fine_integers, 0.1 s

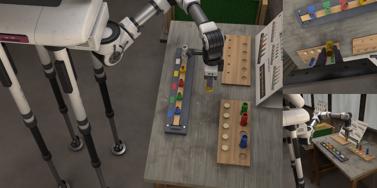R 670 -87 1065, 0 0 -100, -2 100 0, 23. Base. Camera 683 -1177 2352, -16 60 -78, 98 18 -7
67001,-8745,106466,-330,31367,8,2341,0,0,0

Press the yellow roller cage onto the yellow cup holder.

63750,-4204,106466,-332,31439,20,1340,0,3,1
